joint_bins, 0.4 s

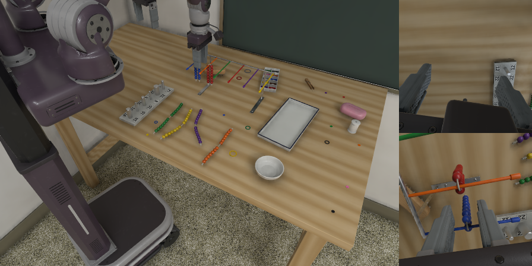R joints -13 45 30 74 0 33 -92, 494 -85 929, -1 0 -100, -96 -27 1, 34. L joints -3 26 21 101 0 32 3, 444 168 1032, 0 0 -100, 0 -100 0, 94. Torso joints 818. Base. Camera -143 -786 1478, 47 53 -70, 73 -68 -3

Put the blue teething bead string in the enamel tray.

128 133 129 126 129 124 127 92 128 128 128 128 128 128 128 255 128 128 128 128
